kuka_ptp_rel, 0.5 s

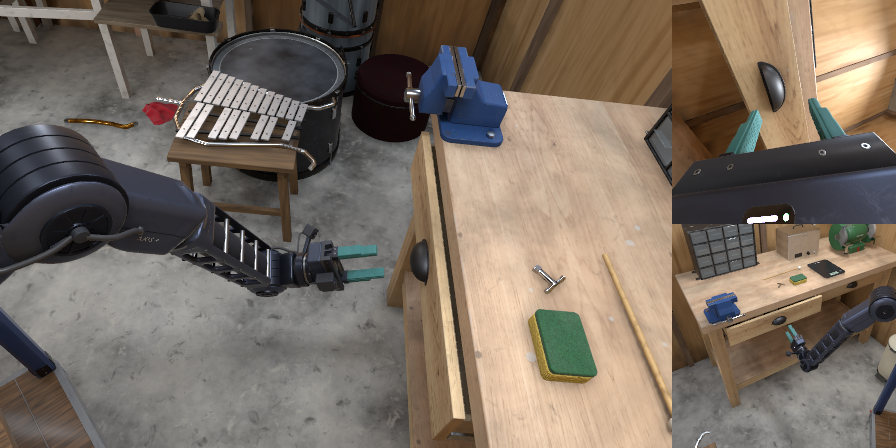R joints -88 80 2 73 -140 91 70, 290 875 31, 67 66 34, -24 -24 94, 66. Camera 563 438 749, -42 48 -77, 67 74 9

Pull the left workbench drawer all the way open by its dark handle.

PTP_REL {A1 1.01, A2 1.53, A3 -0.80, A4 -6.27, A5 -0.61, A6 -4.40, A7 -2.02}
GRIP(50.2)
